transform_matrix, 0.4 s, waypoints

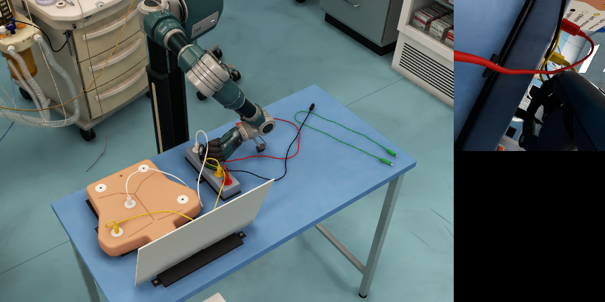R 352 -273 67, -82 -51 -26, 53 -85 -1, 0, tips 17 37 106, 18 58 109, 6 45 63, -10 44 56, -22 41 51. Base. Camera 1289 -1212 1340, -48 54 -69, 76 66 -1
matrix: 0.217 0.534 -0.818 0.352 0.150 -0.846 -0.512 -0.273 -0.965 -0.011 -0.263 0.067; gripper: 0.000; thumb: 0.017 0.037 0.106; index: 0.018 0.058 0.109; middle: 0.006 0.045 0.063; ring: -0.010 0.044 0.056; little: -0.022 0.041 0.051
base: 0.000 0.000 0.000

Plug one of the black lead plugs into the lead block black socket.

matrix: 0.222 0.535 -0.815 0.353 0.153 -0.845 -0.513 -0.273 -0.963 -0.010 -0.270 0.062; thumb: 0.021 0.060 0.090; index: 0.023 0.034 0.091; middle: 0.006 0.045 0.062; ring: -0.010 0.044 0.055; little: -0.021 0.041 0.051
base: 0.000 0.000 0.001
